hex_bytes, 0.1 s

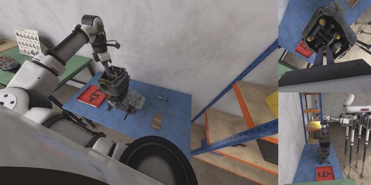R -188 336 453, -1 100 1, 54 1 -84, 11. Base. Head 21 50. Camera 792, 0 77 64, 100 0 0

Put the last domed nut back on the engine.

7FF80080080681EABEFFF800800800800800
